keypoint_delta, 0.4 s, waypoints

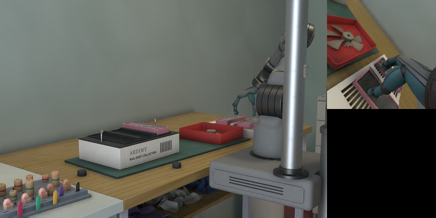R 327 298 1786, 0 100 -1, -86 0 51, 63, tips 13 2 105, 18 77 105, 3 77 105. Base. Camera 385, 0 15 99, 100 1 0

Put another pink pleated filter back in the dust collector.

R540508531497500489504500515t500500500i500500500m500500500
